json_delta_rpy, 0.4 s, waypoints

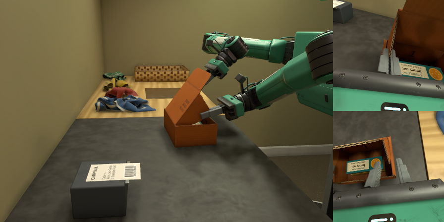R 577 -100 168, 73 2 -69, 3 -100 -1, 33. L 614 97 106, 96 3 -26, 3 -100 1, 2. Base. Camera 885 963 382, -16 -95 -28, -99 16 0

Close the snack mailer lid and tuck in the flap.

{"right": {"position": {"x": -10.1, "y": -40.1, "z": 41.8}, "rotation": {"roll": -2.4, "pitch": 9.1, "yaw": 14.5}, "grip": 0.43}, "left": {"position": {"x": 0.5, "y": 0.4, "z": -1.4}, "rotation": {"roll": 0.2, "pitch": 0.6, "yaw": 0.3}, "grip": 0.00}, "base": {"forward": -0.7, "left": -0.1, "turn_left": 0.0}}
